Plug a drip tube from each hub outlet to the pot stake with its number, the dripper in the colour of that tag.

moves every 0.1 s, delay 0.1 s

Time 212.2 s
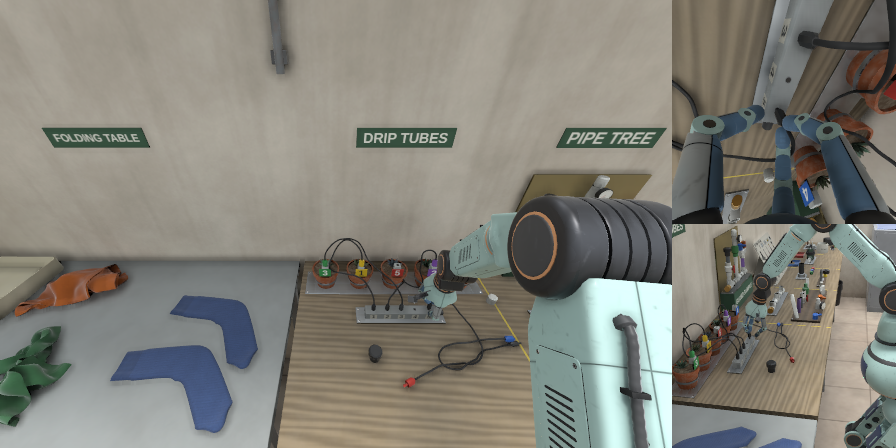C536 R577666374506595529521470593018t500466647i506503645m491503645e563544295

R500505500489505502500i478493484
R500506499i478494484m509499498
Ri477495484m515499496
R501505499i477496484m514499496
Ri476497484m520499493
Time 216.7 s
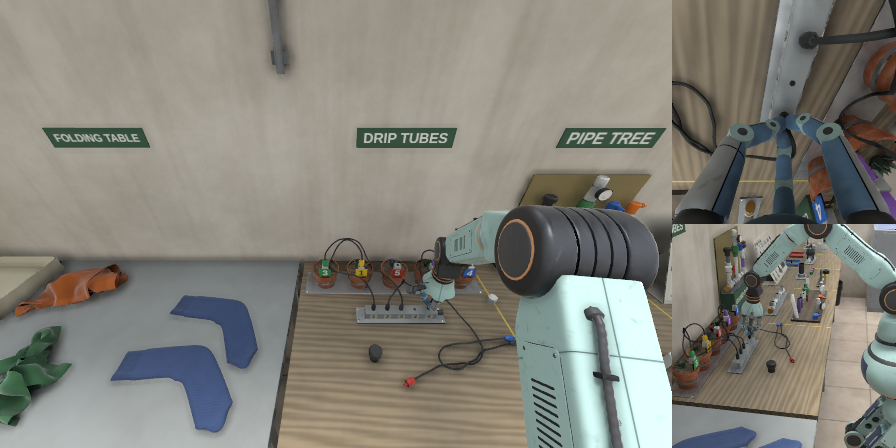C536 R577668373504599514528485595001t500495646i508505647m490505647e563550300

R500510500
R498510500
R498511499
R499512498
R500512498
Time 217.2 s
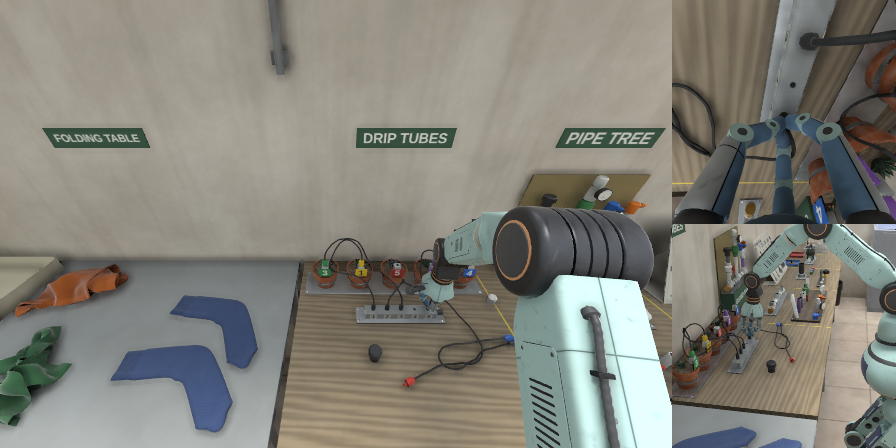C536 R577669374504599514528485595001t500495646i508505647m490505647e563550300

R501512499
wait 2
Rt500503498i492496496m508496496
R500511499t500497499i498499498m502499498
R500510499t500490501i505503500m496503500
R500508499t500488501i507504500m495504500
R500505500t500489501i508505501m494505501
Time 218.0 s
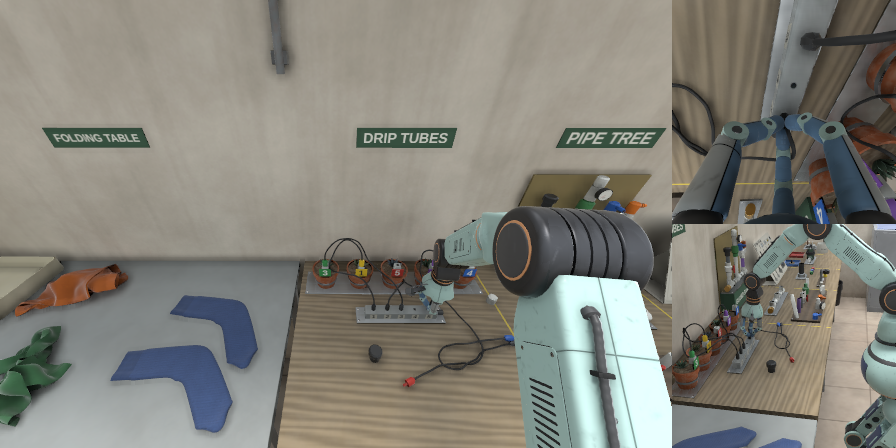C536 R577670373504599514528486595011t500487646i512507646m487506645e563550300

R500501500t500495500i506504501
R500498500i503502500m497504501
R500496500i501500500
R500494500i499499500
R501490499
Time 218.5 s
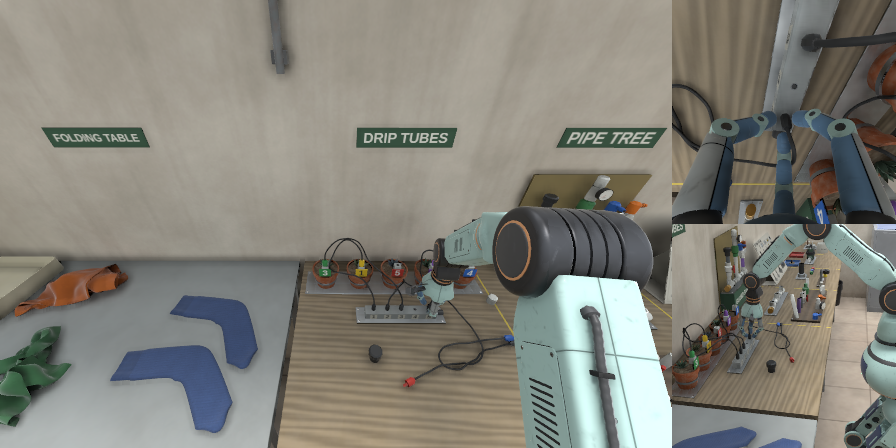C536 R577669373504599513529486595022t500481646i517510646m484510646e563550300

R501484494499504502500m499501501
R500481487497509505500
R500485479494512507500m500501501
R498492473492513508500m501499500
R496498472491513509500m502499499
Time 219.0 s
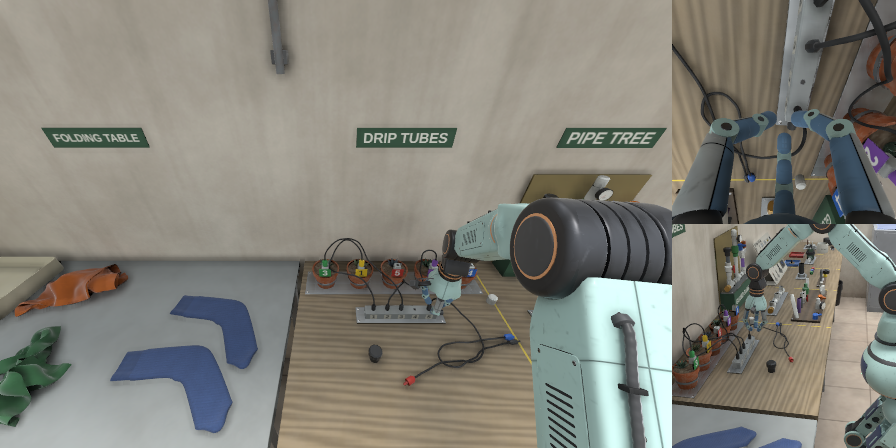C536 R576661364496600506545497589022t500481646i516509647m483510647e565544294

R494502472490512509500
R492505472489512509500
R491506474489512509500m500499500
R491507475489511509500
R491507476489511509500
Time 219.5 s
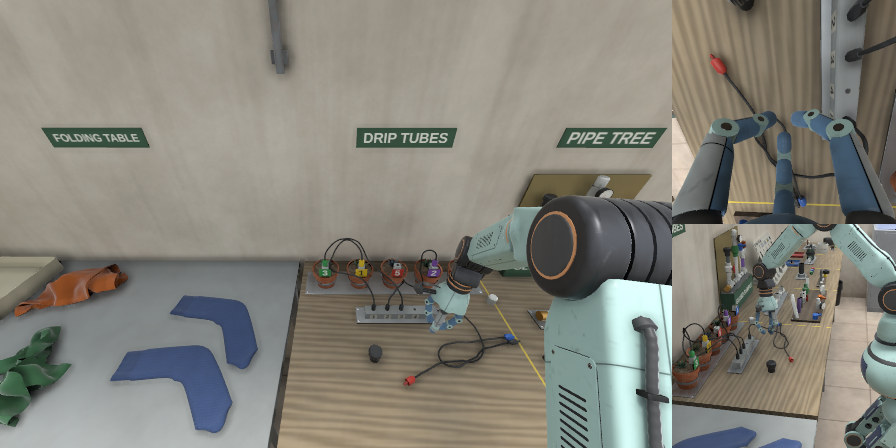C536 R572663349479597490562521576021t500481646i516509647m484509647e568543293

R491507476489511510500
R491507476488511510500
R492507477488511509500
R492507477489511509500
R491507477489511509500
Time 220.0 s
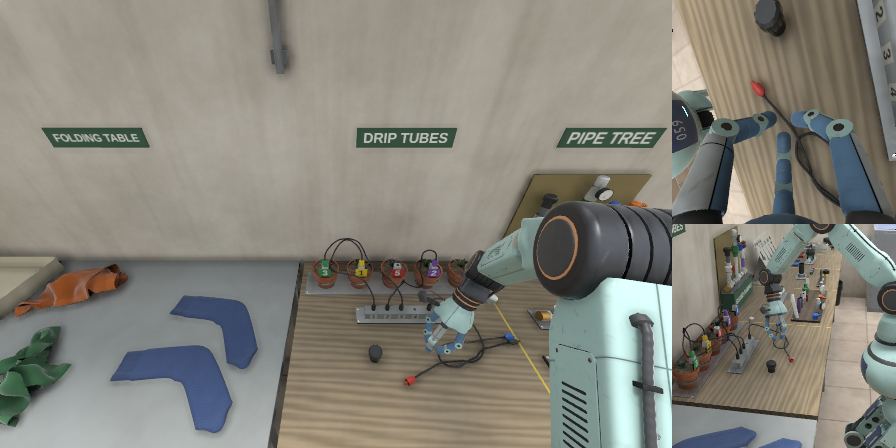C536 R566666336459588477570547554021t500481646i516509647m484509647e572547295

R492507479489510508500
R494505484491508507500
R496504489494506505500
R498502494496503503500
R499501497498501501500
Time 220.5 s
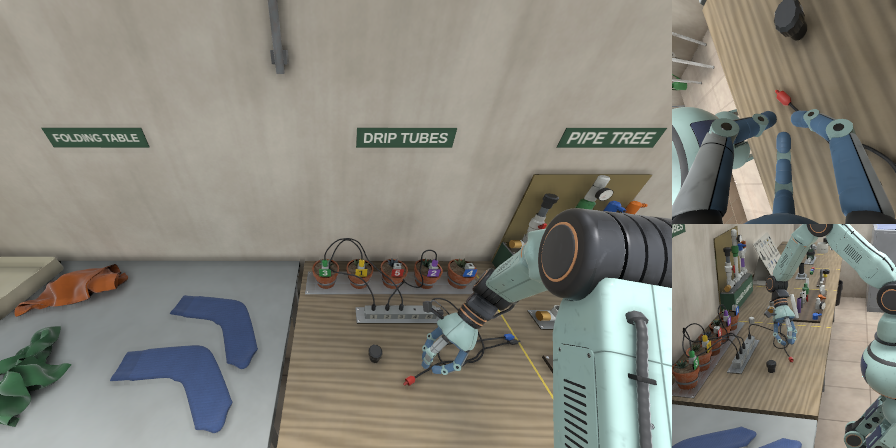C536 R563669328446579471570561537021t500481646i516509647m484509647e576550297

hold
hold
hold
R496506499500501500500
R491512497500502500500
R487518496500502500500
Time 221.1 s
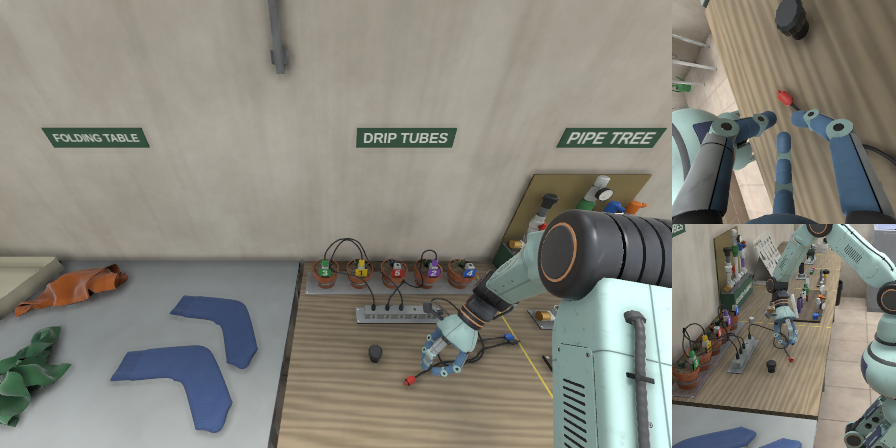C536 R561670327445579471570562536021t500481646i516509647m484509647e575551298

R485520495500502500500
R489520496501502500500
R494517498
R498511500
R499507500
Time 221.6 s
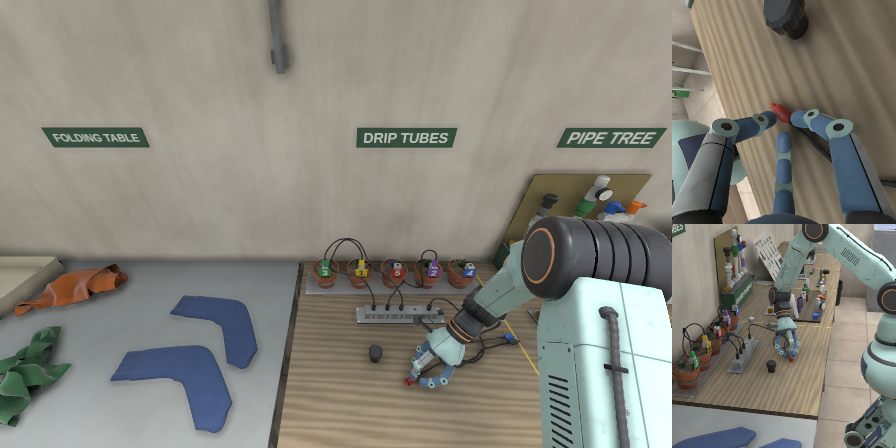C536 R556680326445579473571562534021t500481646i516509647m484509647e575556302

R500504499
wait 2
Rt500501500i500502501m500502501
Ri500503501
Rm499503501
hold
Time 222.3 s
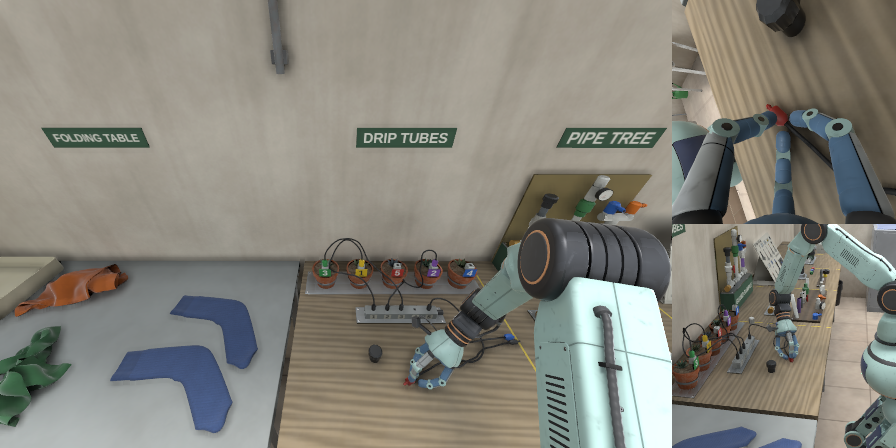C536 R556681326444579474571561534019t500482647i516508646m485508646e575556302

hold
Rt500488499i489496498m510495498
Rt500491497
Rt500490497m509496498
Rt500490501
Rt500493502
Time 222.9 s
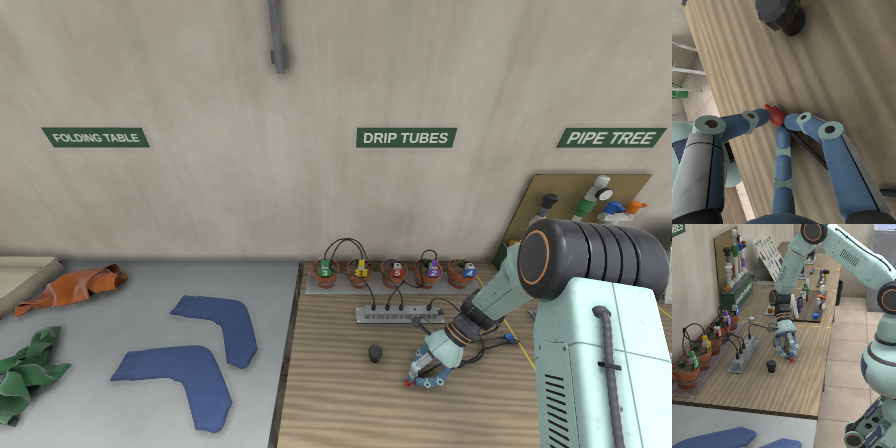C536 R556682326445579474571561534018t500469644i509504646m491504646e575556302

hold
Rt500500501
hold
hold
hold
R498489502
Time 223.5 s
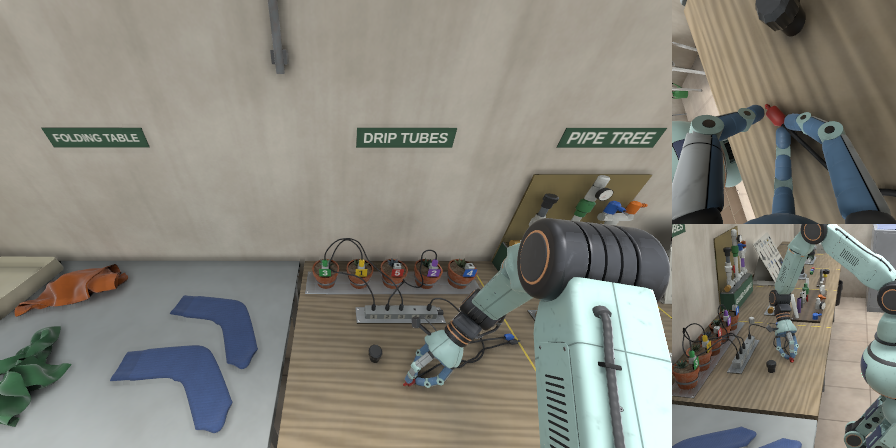C536 R556681326445579474571561534020t500466647i509504646m491504646e575556302

R497479504
R496474504505496497500
R496473505510493493500
R495473504512491491500
R496475504513491491500
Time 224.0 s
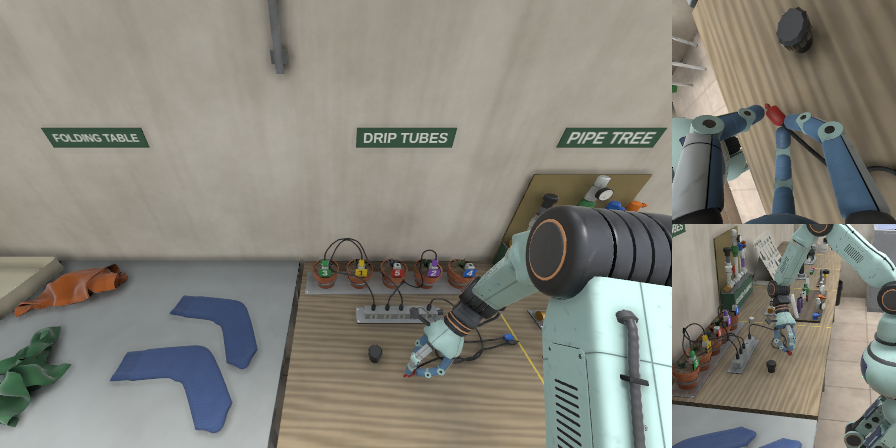C536 R554670328452585478572552545020t500466647i509504646m491504646e568543293

R496476507513491492500
R497476509513491492500
R498478511514492492500
R499479513514492492500
R500480516514492492500i495498498
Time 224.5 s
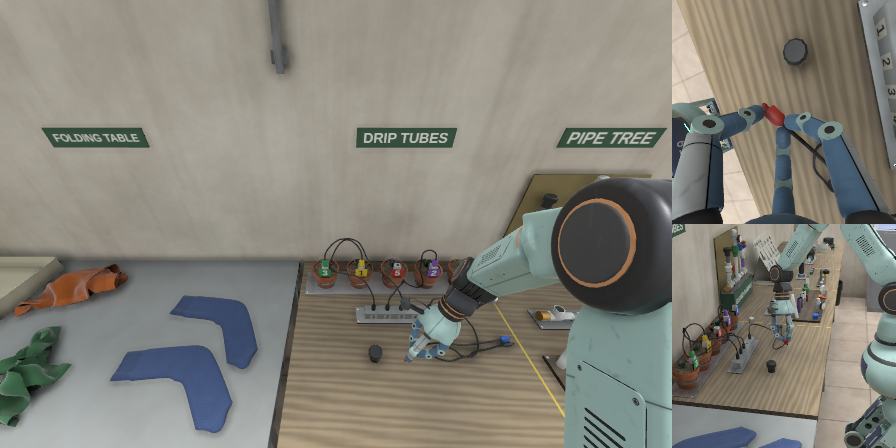C536 R553658332467594493570529565020t500466647i509504646m491504646e562533282

R500480518514492492500i493498498
R501482520514492492500i492497498
R501483521514492492500i492497497
R502484523514492492500i492497497
R503484525515492491500i492497497
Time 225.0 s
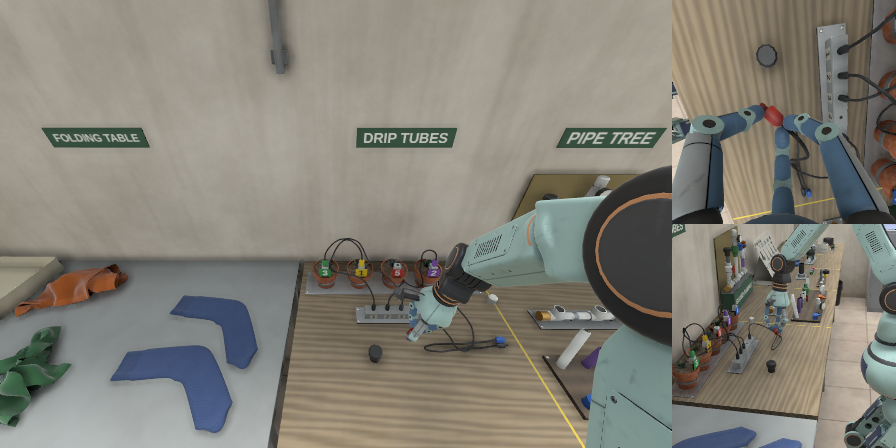C536 R554648343481597514561500579019t500466647i507503646m490503646e558526272

R503485526515492491500i491497497
R503485527514493492500
R503485528514493492500i491497496
R503485528515492491500i491496496
R503486529515492491500
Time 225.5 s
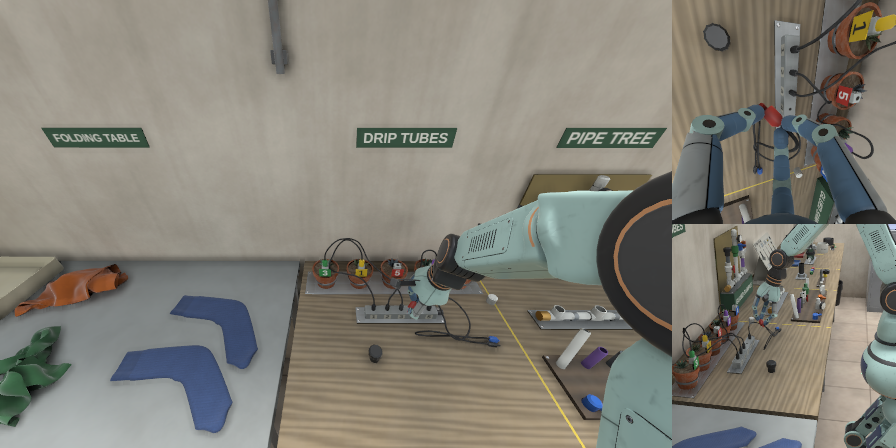C536 R556639358493592538547470583018t500466647i505502647m488502647e556524269

R503486531514493491500i491496496
R502489534514493491500i491496496
R501493535514492491500i490496496
R500498536513492491500
R499502537512492491500
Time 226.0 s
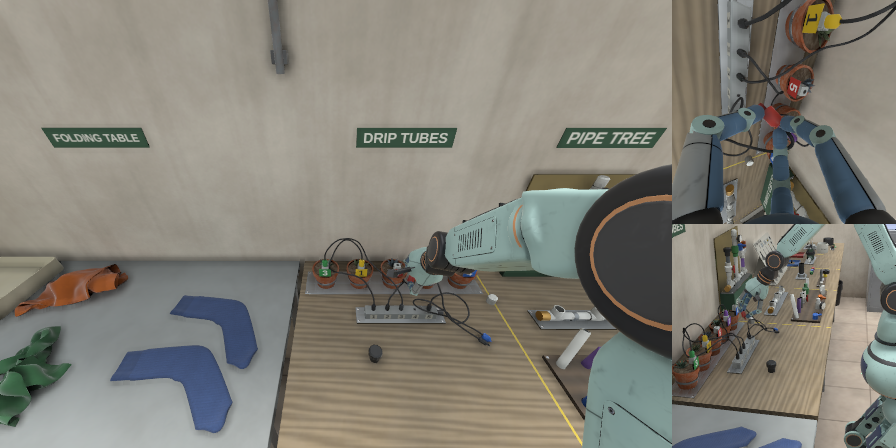C536 R558632378501578562525440576018t500466647i503502647m486502647e555527274

R497508534511492492500i491496496
R495512531510492493500i490496496
R495514529510492493500
R495514527509493494500
R496511522506496496500
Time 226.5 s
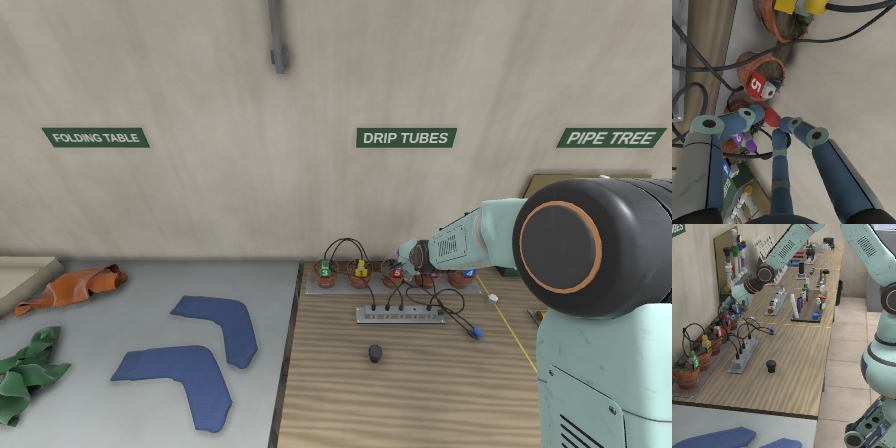C536 R556637395501566575507425566018t500466647i501501648m485501648e554535285

R498508515503498498500i490496496
R499504508502499499500
R499501503i490496495
hold
hold
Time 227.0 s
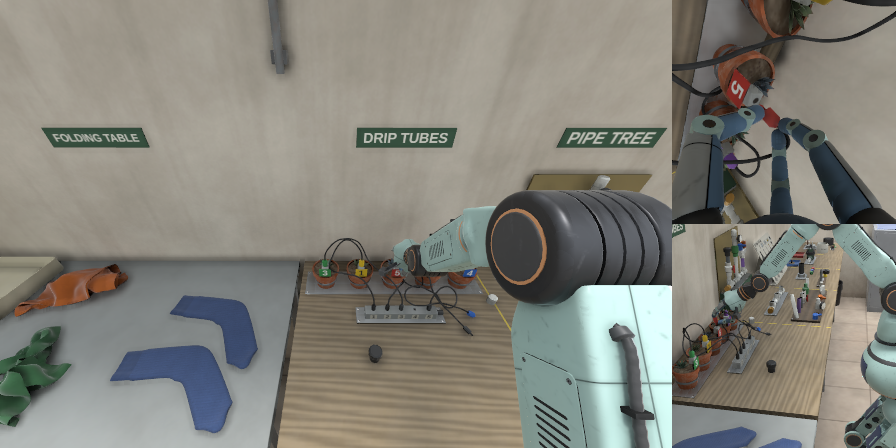C536 R555640402500561579501421561019t500466647i499501649m483501648e554540291

Ri490496495
hold
hold
hold
Ri490496495
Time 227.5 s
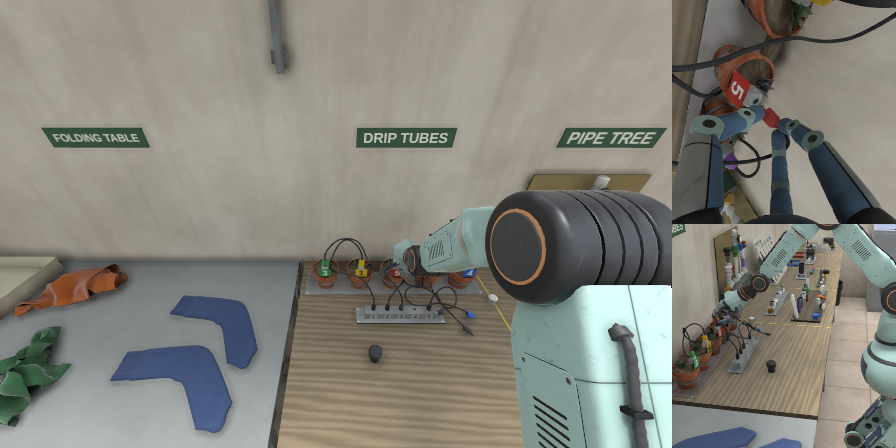C536 R555640402500561579501421561019t500466647i499501649m483502648e554540291

hold
hold
R500502500
R500504500i490496495
R499506500
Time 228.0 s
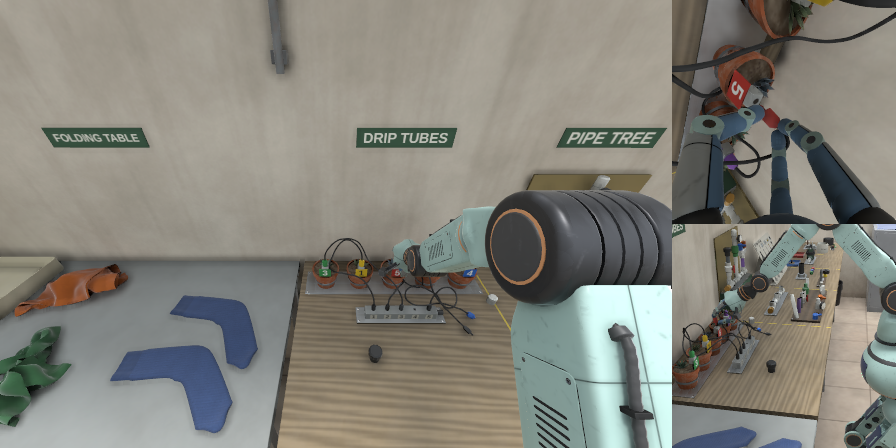C536 R555640402500561579501421561020t500466647i498502649m482502649e554540291

R499505500
R500504500
R500504499i490495495
R499504498
R497503498i490495495
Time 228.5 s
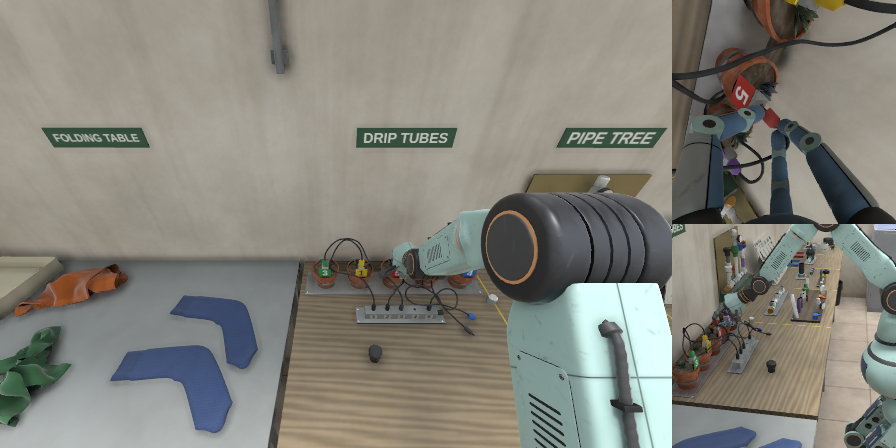C536 R554643402500561579501421561022t500466647i497502649m481502649e554541293

R497503498i490495495
R498503498
R499503498
Ri491494495
Ri490495495
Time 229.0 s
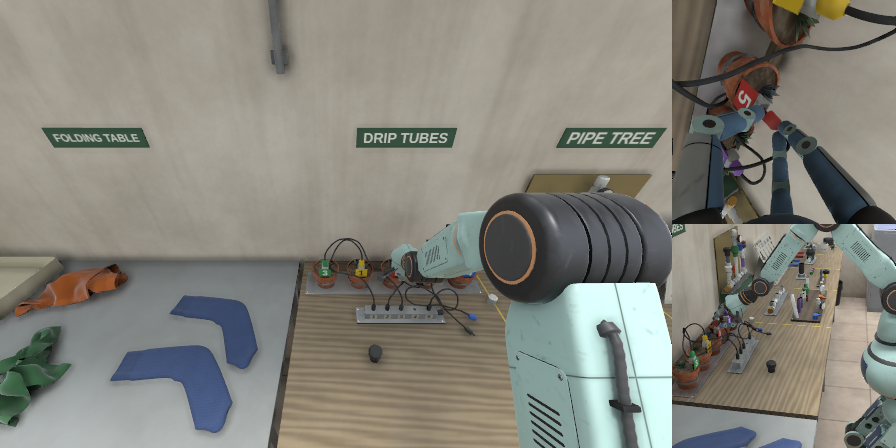C536 R553644401500561579501421561025t500466647i495504650m480505650e553541293

hold
hold
R499501501492499500500i491495495
R499501502485498500500i491495495
R500500502483499499500i490495495
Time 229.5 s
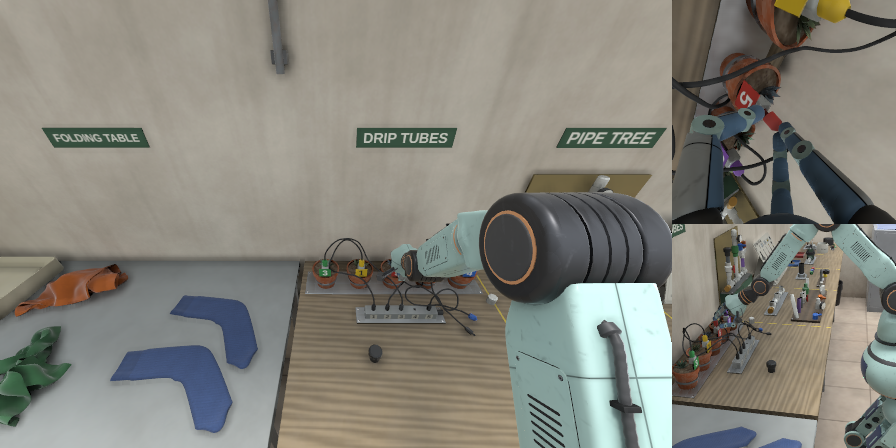C536 R553644401500567575500425567026t500466647i494505649m479506650e553541292

R500501501482499499500
R498501501481500500500
R497501502481500500500
R499501502482500500500
R499501502482499500500i490495494
